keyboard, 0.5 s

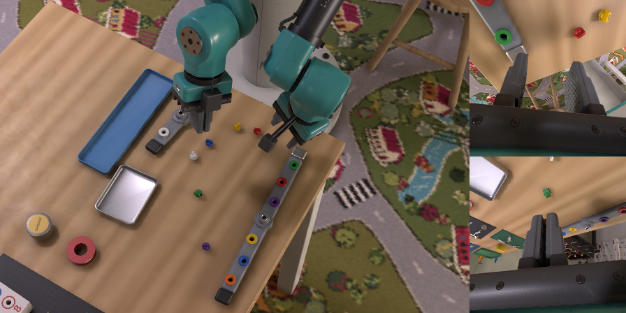R -39 1162 741, -7 94 -35, 90 21 39, 3. L 131 1217 761, -21 96 16, -56 -25 79, 44. Camera 1301, 2 87 50, 100 -2 0

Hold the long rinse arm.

R> a12 r1 s2 k7 q14 j2 x3 L> d16 f6 s1 k16 q12 l11
